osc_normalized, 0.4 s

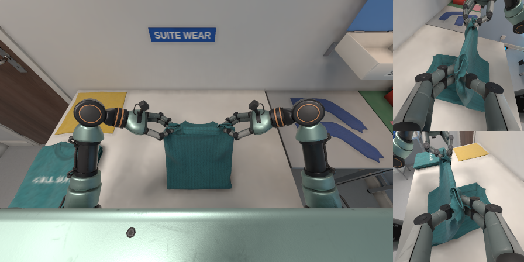R 414 -110 1029, 14 81 -57, 98 -21 -6, 2, tips 0 -8 143, 12 9 145, -12 12 146. L 413 94 1029, 14 -81 -57, -98 -21 5, 1, tips 0 9 143, 12 -8 145, -12 -11 146. Base. Head 0 58. Camera 121 0 1480, 53 0 -85, 0 -100 0

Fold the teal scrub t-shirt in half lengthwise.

[0.153, -0.010, -0.128, 0.049, 0.265, -0.171, 1.00, 0.000, 0.000, 0.000, 0.000, 0.000, 0.000, 0.000, 0.000, 0.000, 0.163, -0.004, -0.127, -0.047, 0.266, 0.160, 1.00, 0.000, 0.000, 0.000, 0.000, 0.000, 0.000, 0.000, 0.000, 0.000, 0.000, 0.000, 0.000, 0.000, 0.000]
